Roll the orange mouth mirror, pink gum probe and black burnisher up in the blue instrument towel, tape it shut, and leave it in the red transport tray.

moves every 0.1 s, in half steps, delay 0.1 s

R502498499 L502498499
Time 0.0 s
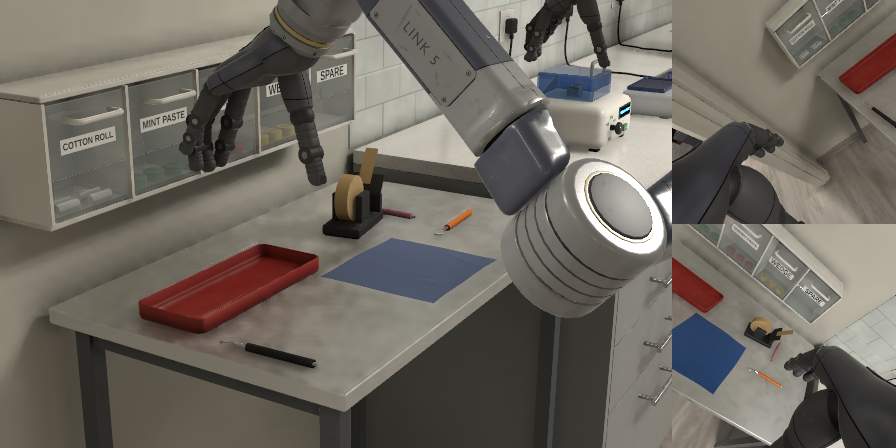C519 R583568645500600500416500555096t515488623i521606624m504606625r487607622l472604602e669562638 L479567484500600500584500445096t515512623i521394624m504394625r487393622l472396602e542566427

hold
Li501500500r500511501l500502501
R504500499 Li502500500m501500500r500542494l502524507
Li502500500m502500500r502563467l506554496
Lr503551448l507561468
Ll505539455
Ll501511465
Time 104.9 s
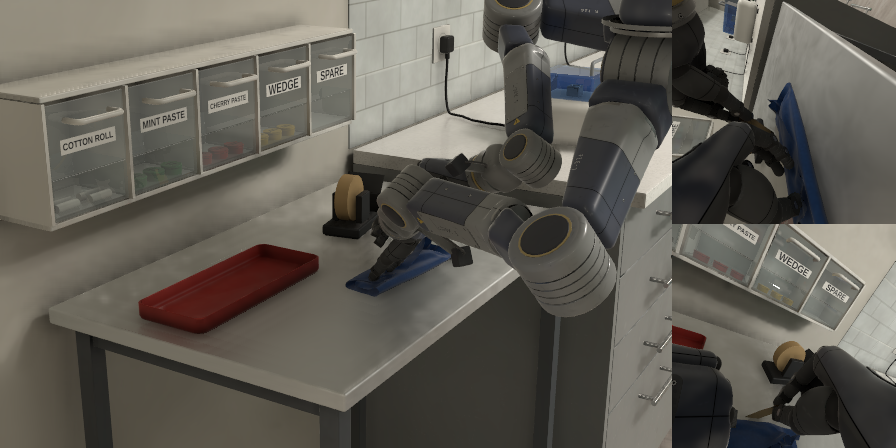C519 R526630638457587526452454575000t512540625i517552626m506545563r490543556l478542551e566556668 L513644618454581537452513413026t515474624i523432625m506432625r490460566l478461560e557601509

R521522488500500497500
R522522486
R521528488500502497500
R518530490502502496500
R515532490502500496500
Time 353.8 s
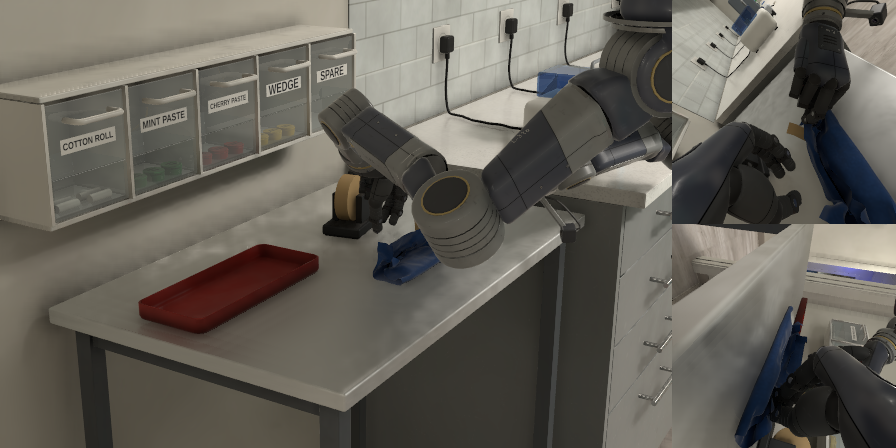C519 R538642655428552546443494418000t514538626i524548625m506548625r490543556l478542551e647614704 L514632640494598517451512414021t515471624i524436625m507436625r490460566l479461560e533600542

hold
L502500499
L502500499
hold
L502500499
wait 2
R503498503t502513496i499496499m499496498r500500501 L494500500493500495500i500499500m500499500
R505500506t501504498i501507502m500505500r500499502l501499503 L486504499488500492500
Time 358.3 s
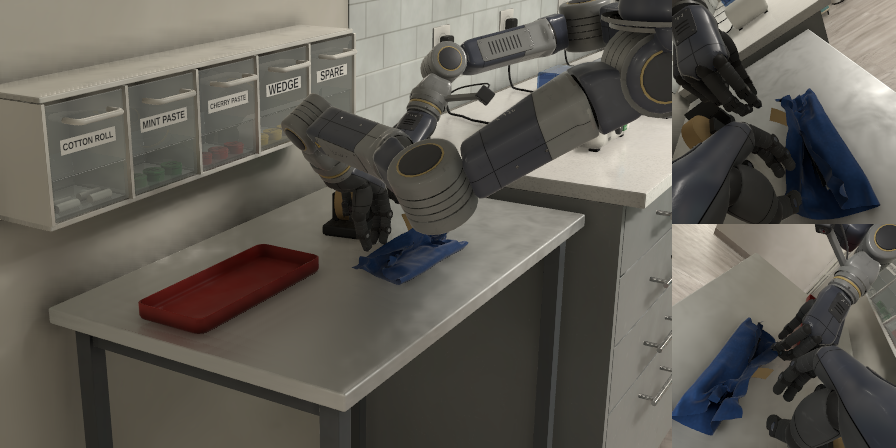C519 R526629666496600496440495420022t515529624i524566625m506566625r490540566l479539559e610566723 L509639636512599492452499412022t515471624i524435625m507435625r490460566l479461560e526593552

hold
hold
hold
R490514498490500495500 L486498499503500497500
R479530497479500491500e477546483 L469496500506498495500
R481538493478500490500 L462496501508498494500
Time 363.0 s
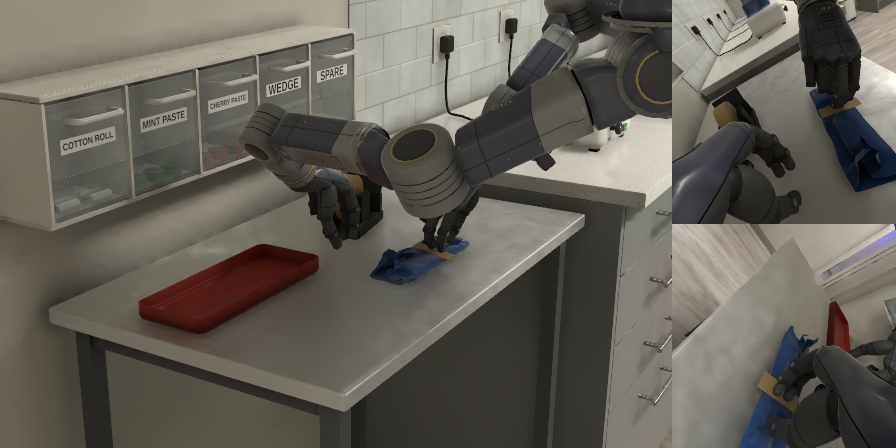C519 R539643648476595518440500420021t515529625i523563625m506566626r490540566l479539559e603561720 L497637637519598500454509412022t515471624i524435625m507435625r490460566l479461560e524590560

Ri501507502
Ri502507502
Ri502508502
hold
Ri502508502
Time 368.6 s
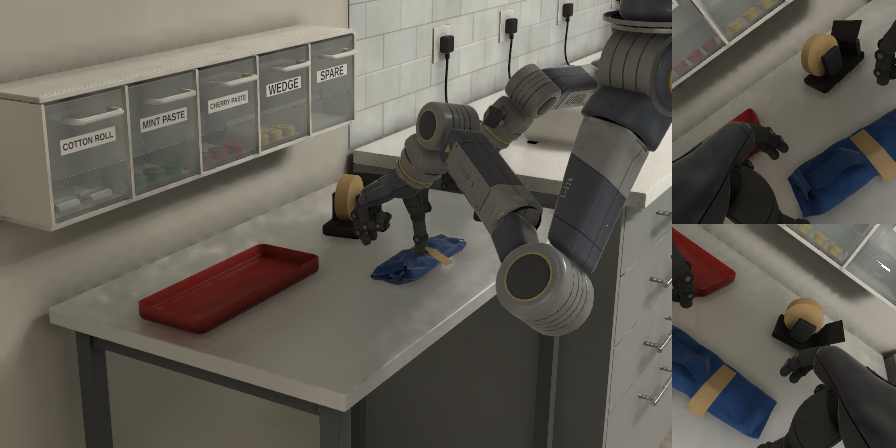C519 R543634662493599488412499547079t515500625i524594625m506594625r490540566l479539559e618593717 L517634622507599512579502439077t515500624i524407626m507407626r490460566l478461559e558619533

R498558494509486498500 L494560500491510505500
R500556494 L496556498494508502500
R500538497e505510496 L500538497
R502522499e502502499 L503522497
R503510497 L503510500
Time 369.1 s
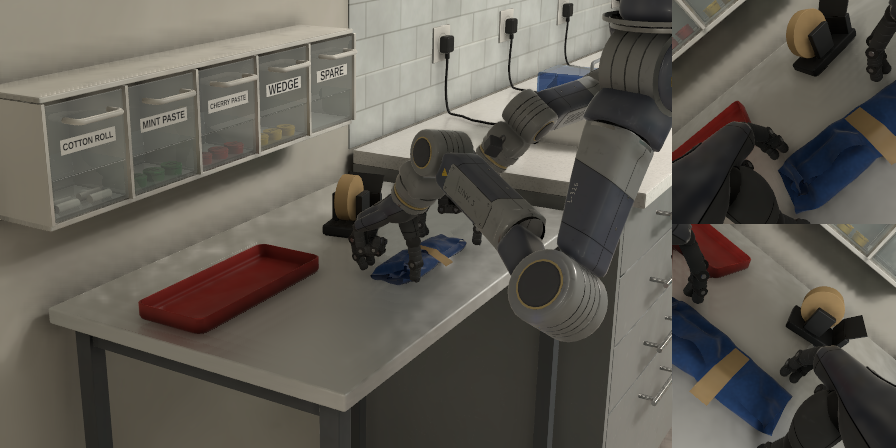C519 R543645661494600492409498542079t515500625i524594625m506594625r490540566l479539559e619596716 L516645621506600508576500435077t515500624i524407626m507407626r490460566l478461559e562621532

R503504500
L502502499m500499500
hold
L502502499500500500500
Lm499499500
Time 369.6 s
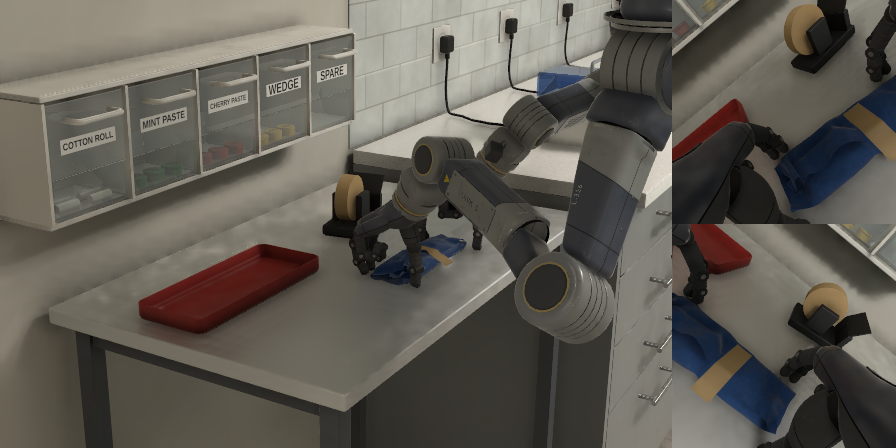C519 R543647661494600492409498542079t515500625i524594625m506594625r490540566l479539559e619596716 L516647621505600508576501435077t515500624i524407626m507407625r490460566l478461559e563621532

Rt500503500i500495500m500496500 Lt500494501i500502500m499504500
R500500497t500511500i500487500m500488500 L503500500t500487500i500510499m500512500
Rt500511500i500487500m500488500 Li500510500m500512500
R500502497t500511500i500487500m500488500 L503502500t500490500i500511500m500512500
R500502497t500510500i500488500m500488500 L504502502t500490500i500512500m500512500
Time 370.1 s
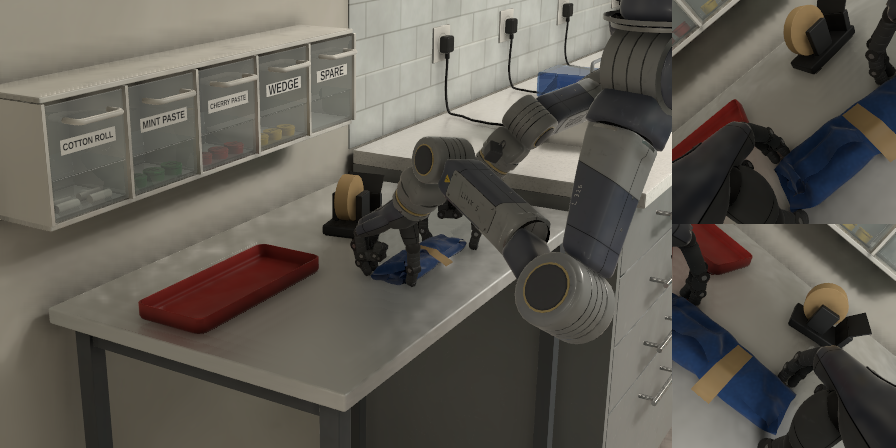C519 R543647661494600492409498542062t515507625i524582625m507585625r490540566l479539559e619596716 L516647622505600508576501435059t515489624i524415625m507416625r490460566l478461559e563621532

Rt500510500i500489500m500488500 Lt500490500i500512500m500512500
R499502498t500510500i500495500m500490500 Lt500491500i500511500m500510500
Rt500511500i500497500m500495500 L501502502t500498500i500506500m500505500
Rt501500500i500499500m499500500 Lt500497500m500503500
Rt501507499i499494499m500496499r500500499l500500499 Li500502499m500501500
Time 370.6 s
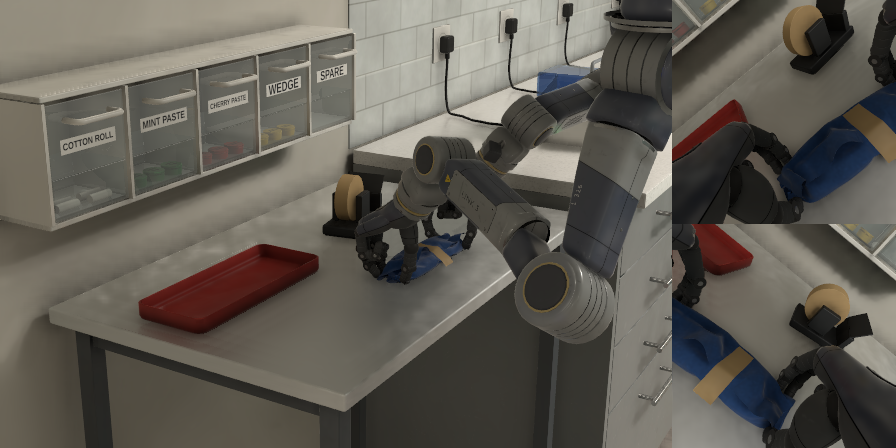C519 R542647660495600492409499542037t514518625i524570625m506569625r490540566l479539559e618596716 L516647622505600508576501435032t514478625i524431626m506431625r490460566l478461559e563621532

R500502500t501513497i499491498m500492498r500500497l500500497 Lt501491498i499506499m500504499r500500498l501500499
Rt502518496i499490498m500491497 L503502500t502484496i499509498m500507498r500500497l501500497
Rt501515497i500492499m500493498r500500497 Lt502484496i499509498m499508498
Ri500494499m500495499r500500497l501501498 Lt501491498r500500497l501500497
R503498497t500500501i500498500m500498501l501501498 Lt500500501i500502500m500501500r500500497l500500498
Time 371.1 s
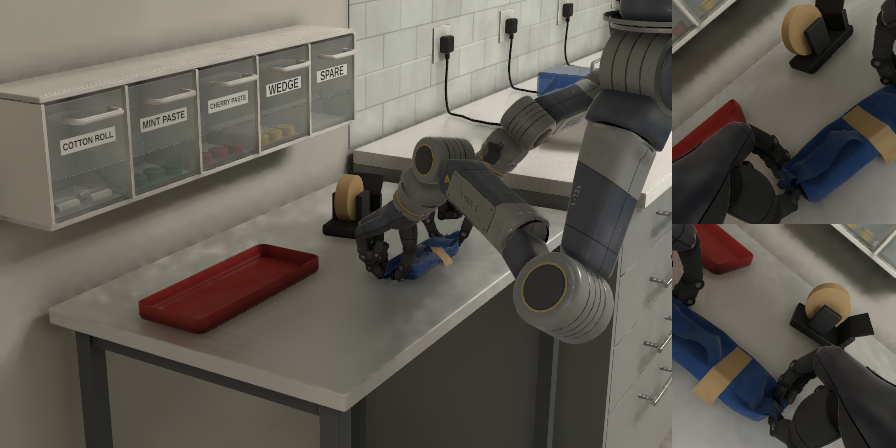C519 R542647660495600492409499542011t516534621i523559623m506561622r490540563l479539557e618597716 L517647622506600508576501435011t516465621i523439624m506437623r490460564l479460557e563622532

Rt499496502i500499501r500500497l501501498 Lt499504502i500500501m500499501l500500498
Rt499495502m500500502r500500497l500500498 Lt499505502r500500497l500500498
Rm500499501r500501498l500500498 Lt499504501m500500501l500499498
Rt500498501 Lt500503501r499499499l500499499
Rt500498501m500499501r499501501l500500501 Lt500503501i501500501r499499501l500500501
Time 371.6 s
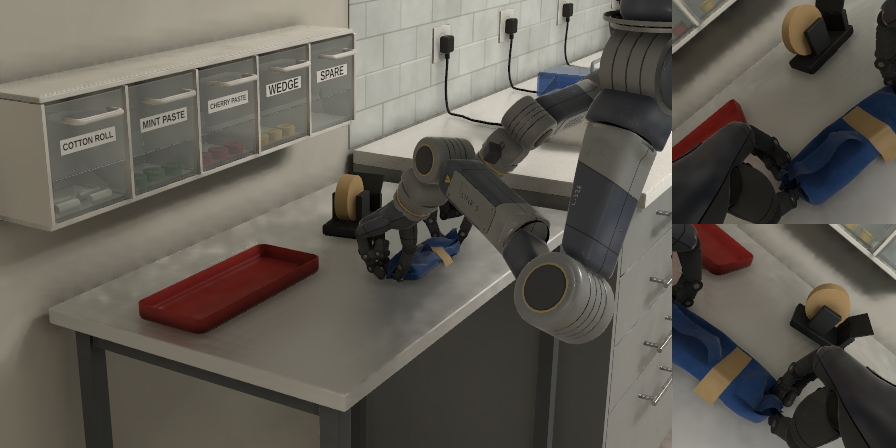C519 R542647660494600492409498542010t515532623i523557624m506558624r491540559l479540553e618597715 L517647622505600508576501435012t515467623i523441624m506439624r491460559l479460553e563622532

Ri501499501r499501502l500500502 Lm500499501r500499502l500500502
Rt501500500r500500503l500500503 Lt500499500m500500501r500500503l500501503
R502502499t501507498i500495499m500496499 L503500500t501494499i499504499m500503500r500500501
R500502497t501513496i498492497m500493497r500500499l500500499 Lt501487496i499507497m500506498r500499499l500500499
Rt501514496i498492497m500492497r500500497 L504502502t501486495i499508497m500507497r500500497l501499498
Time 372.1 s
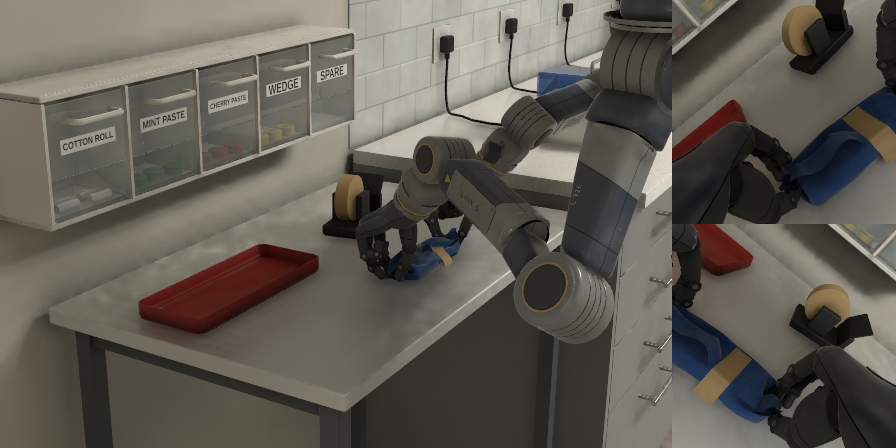C519 R542647660494600492409498542005t516534623i524554625m506555624r490541561l478540556e618596715 L517647622505600508576501435009t516465623i523442625m506441624r490459562l478461556e563621533

R500500497l501501498 Lt501489496i499506498m500506498r500500497l501499498
Rt501508497i499494498r500501497l501501498 Lt501494498r500499497l501499498
Rt501508497m499498500l500501498 L503498500r500499497l500499498
Rt501509497i499493498 Lt501493498i499505499m500502500l500500498
Rm500498500r499501498l500501498 Li499506499r500499498l500499498
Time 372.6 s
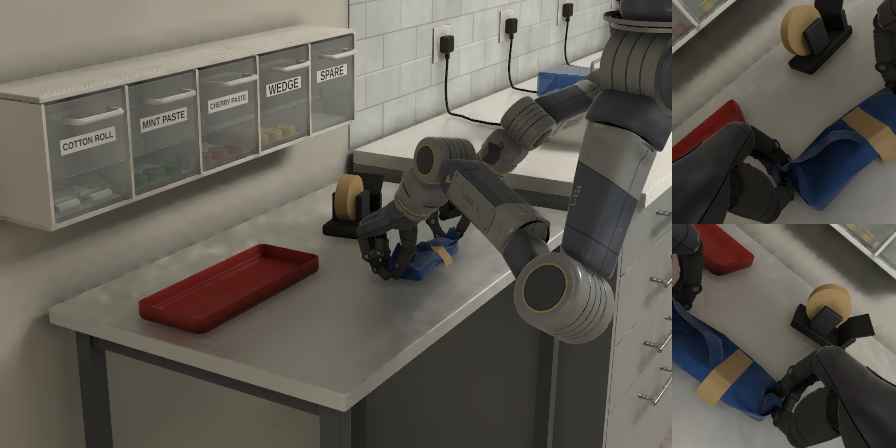C519 R542647660494600492409498542000t516540622i523552624m506549622r490542557l478541552e618597715 L517647623506600508576501435000t516458621i523445624m506446622r490458558l479459553e563622533

Ri498492497m500497499 Lm500503499
Rt501510497i498492497 Lt501492498i499507498m500504499
Rr500501500 Lt501491497
R502500499
Ri498491497m500497499 Lt501490496i499508497m500504498
hold
Rt502511496
R502496499m500497499 L503496500
R502492499i498491497 L503492500
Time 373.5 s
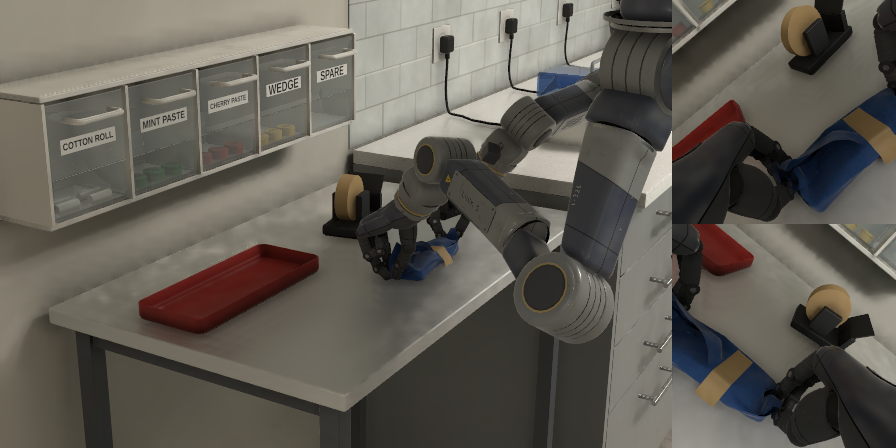C519 R542647660494600492409498542000t515540622i523551625m506547622r490543556l478542551e618597715 L517647623505600508576501435000t515458622i524447625m506447623r490457556l478458551e563622533

R502488499 L500486500
R502484499t502512496m499496499 L502482499
R502480499t502513496 L503480500
R502480499i497491496m499496498 L503480500m499505498
R503480500 L502480499e482490497
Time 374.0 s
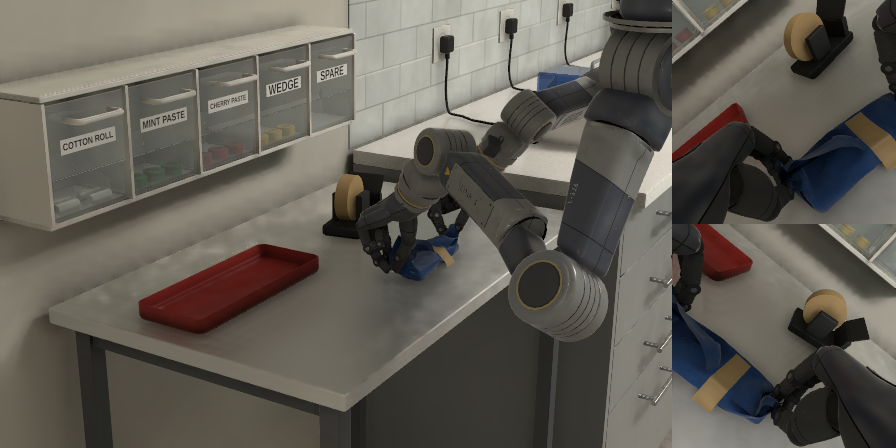C519 R542644659494600492409498542000t515540623i524550626m506547623r490543556l478542551e617596715 L517644623506600508576501435000t515458622i524447625m507447623r490457556l478458551e561621533

R503480500t502513495i497490496m500496498 L502480499
R502482499 L502482499
R502488499 L503488500
R503494500 L503494500
R501496502
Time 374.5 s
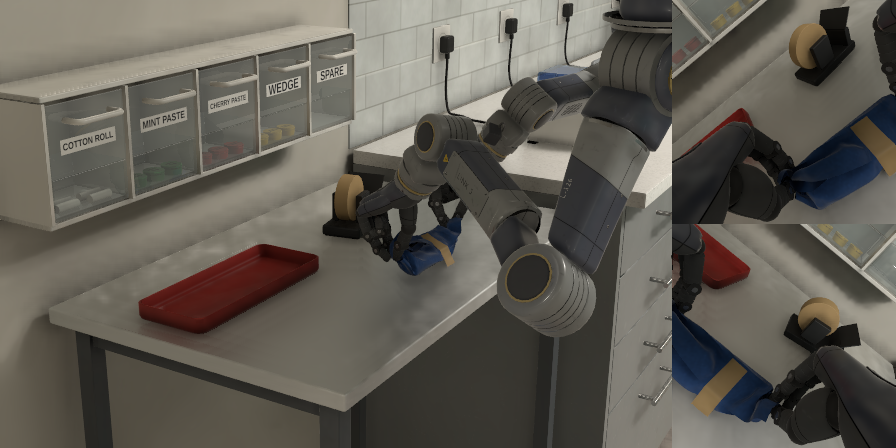C519 R542639659494600492409498542000t515540623i523551626m506546623r490543556l478542551e616595716 L517639623505600508576501435000t515458622i524447625m506448623r490457556l478458551e558619533

hold
hold
hold
hold
hold
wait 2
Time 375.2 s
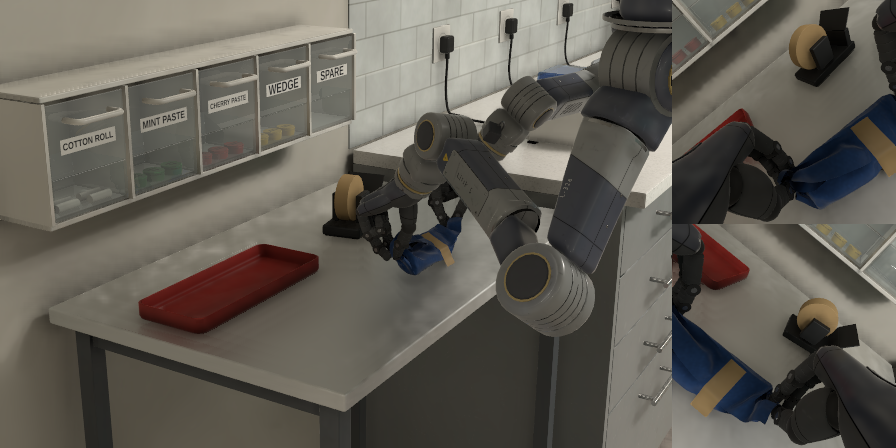C519 R542639659494600492409498542000t515540623i523551626m506546623r490543556l478542551e616594716 L517639623506600508576501435000t515458622i524447625m506448623r490457556l478458551e558619533

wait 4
R509494495 L507492496
R514488491e495492504 L514486491
R515484490 L515484490
R516484491 L515486490
R514486491 L515488490
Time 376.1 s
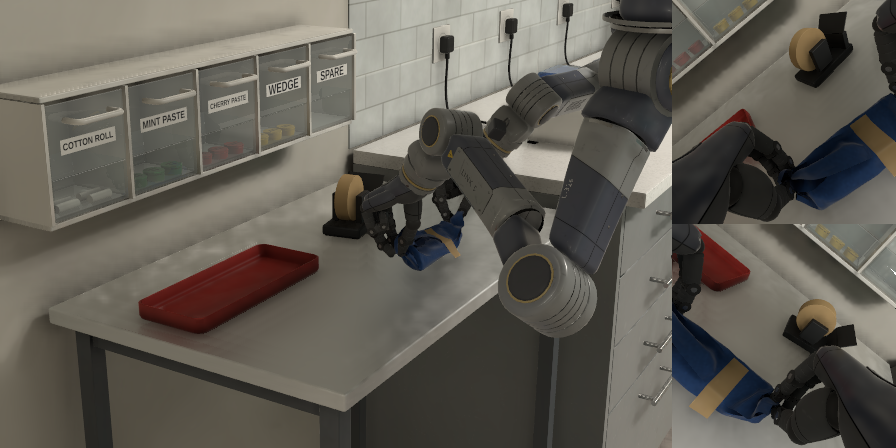C519 R544637658494600492409498542000t515540623i523551626m506546623r490543556l478542551e616593716 L519637621505600508576501435000t515458622i524447625m506448623r490457556l478458551e558619532

R512488492 L515488493
R512488492 L510488494
R510490494 L509490495
R507492496 L507492496
R505492496 L506492498
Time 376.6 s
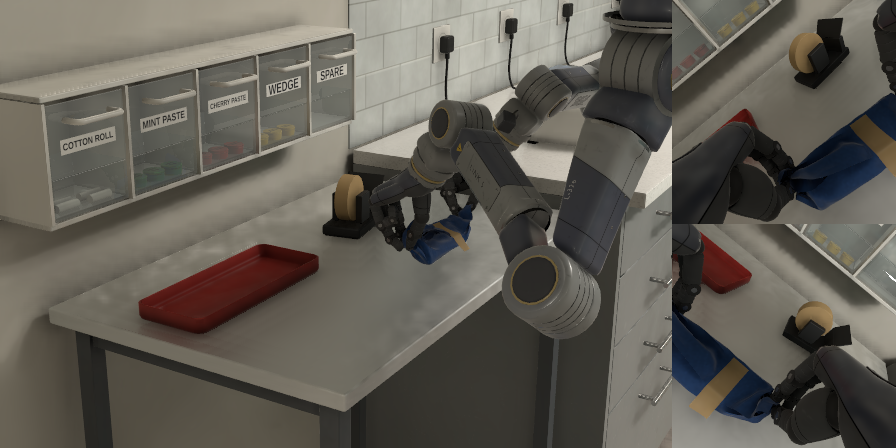C519 R547634656494600492409498542000t515540623i523551626m506546623r490543556l478542551e615593716 L522634620505600508576501435000t515458622i524447625m506448623r490457556l478458551e559619531

hold
hold
L502498499
hold
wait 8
B500501500
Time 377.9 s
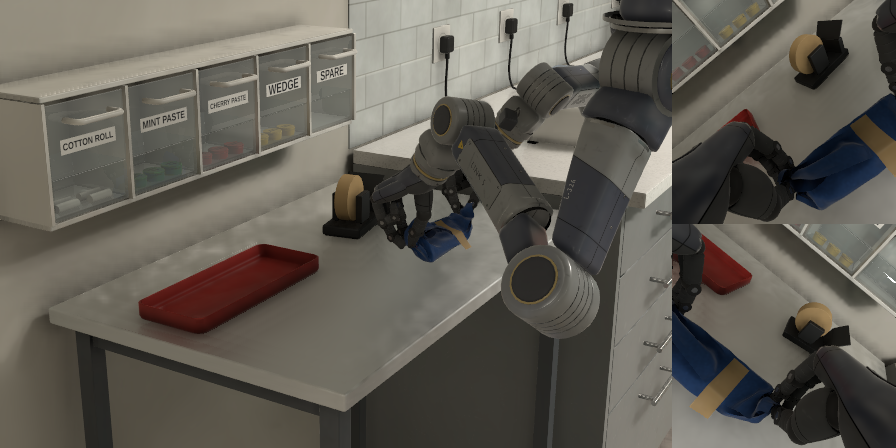C519 R547633656494600492409498542000t515540623i523551626m506546623r490543556l478542551e615593716 L522633619506600508576501435000t515458622i524447625m506448623r490457556l478458551e559619531

B500502500
B500504500
R502498499 B501505500
B501507500
B501508500
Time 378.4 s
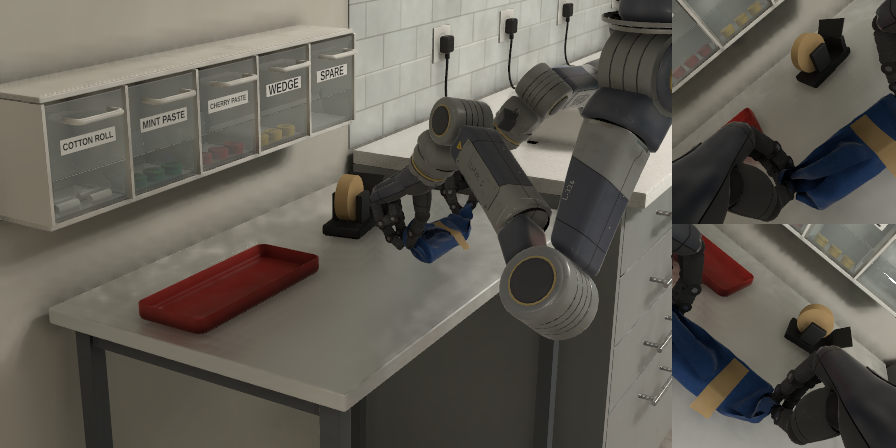C519 R546633654494600492409498542000t515540623i523551626m506546623r490543556l478542551e614593715 L521633618505600508576501435000t515458622i524447625m506448623r490457556l478458551e558619530

B501508500
B501509500
B501510500
B501510500
B501510500
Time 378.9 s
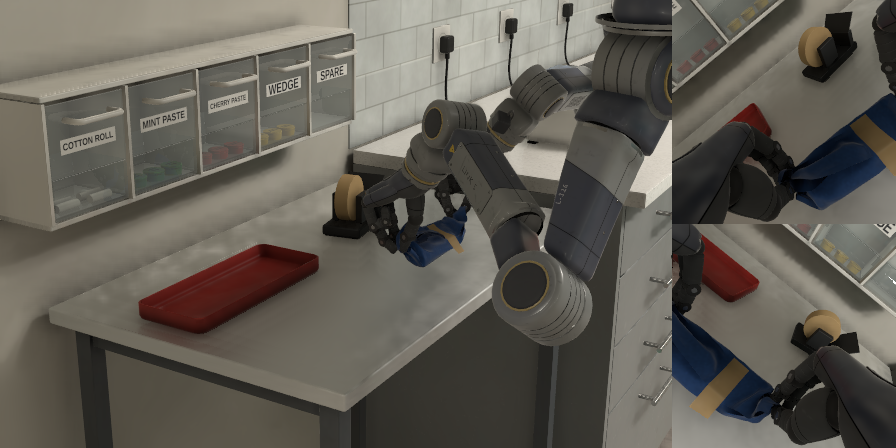C519 R543633650494600492409498542000t515540623i523551626m506546623r490543556l478542551e611593711 L519633614505600508576501435000t515458622i524447625m506448623r490457556l478458551e556619526

B501510500
B501510500
B501509500
B500509500
B500508500
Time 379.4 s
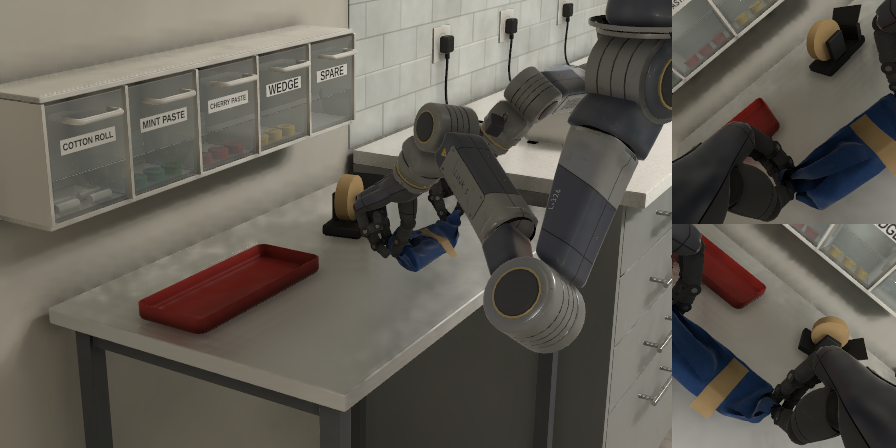C519 R540633646494600492409498542000t515540623i523551626m506546623r490543556l478542551e608593706 L516633609506600508576501435000t515458622i524447625m506448623r490457556l478458551e553619522

B501507499
B501506499
B501505500
B500504501
B500503500
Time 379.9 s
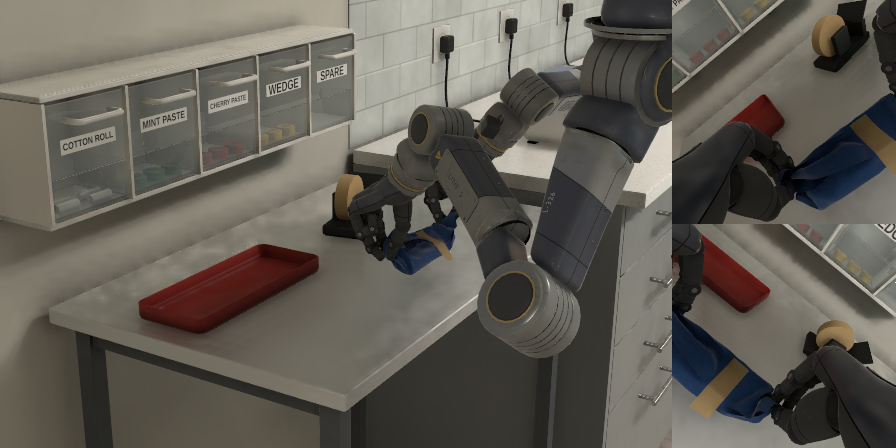C519 R538633643494600492409498542000t515540623i523551626m506546623r490543556l478542551e606593703 L514633606506600508576501435000t515458622i524447625m506448623r490457556l478458551e551619519

hold
hold
B500501500
B500503500
B501505500
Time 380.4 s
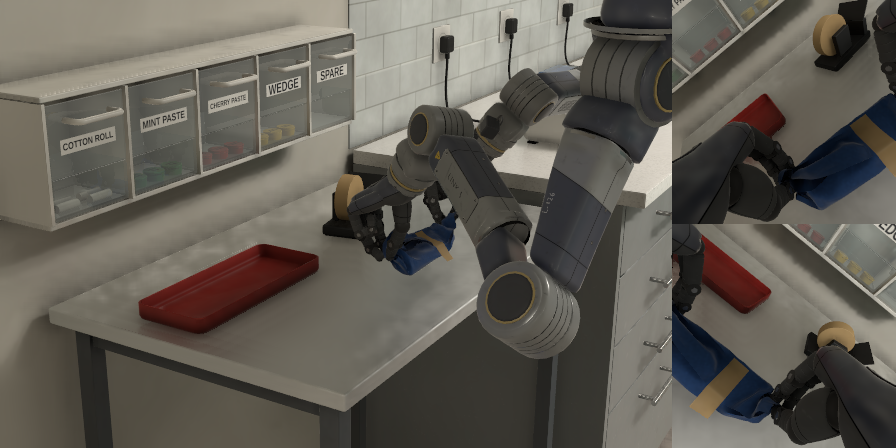C519 R538633642494600492409498542000t515540623i523551626m506546623r490543556l478542551e606593702 L513633606505600508576501435000t515458622i524447625m506448623r490457556l478458551e550619518

B501506500
B501507500
B500508500
B501509500
B501509500
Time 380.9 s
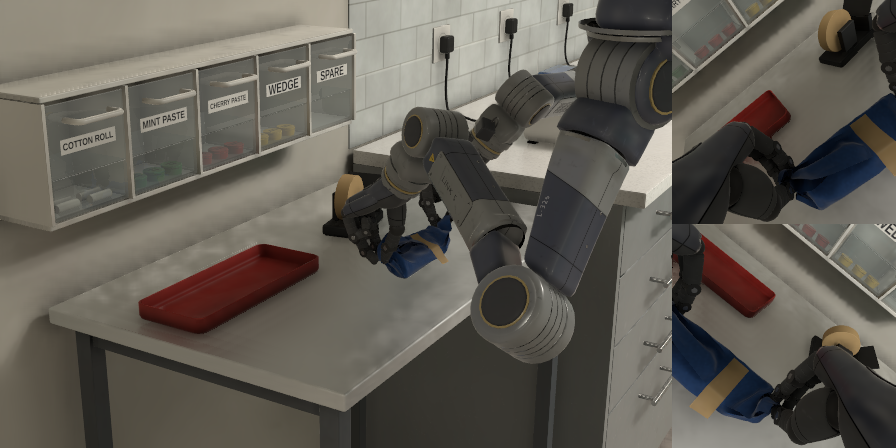C519 R536633639494600492409498542000t515540623i523551626m506546623r490543556l478542551e604593699 L511633602506600508576501435000t515458622i524447625m506448623r490457556l478458551e548619515

B501510500
B501510500
B501510500
B501510500
B501510500
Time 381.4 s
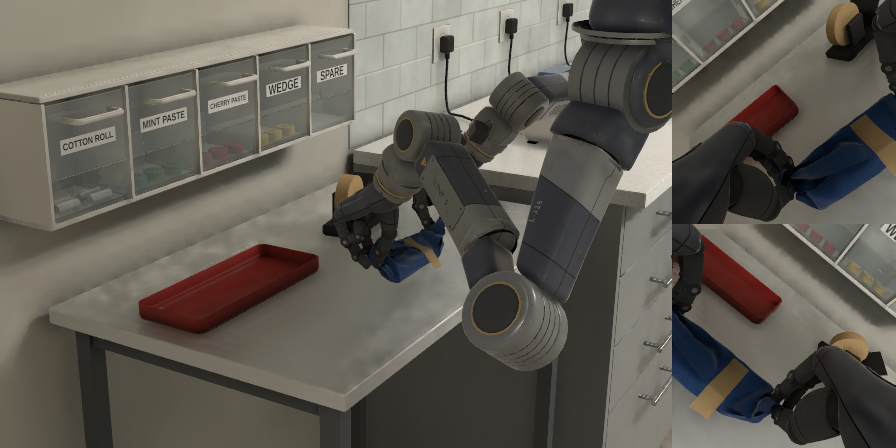C519 R533633634494600492409498542000t515540623i523551626m506546623r490543556l478542551e601593695 L508633598506600508576501435000t515458622i524447625m506448623r490457556l478458551e545619510

B501509500
B501509500
B501508500
B500507500
B500506500
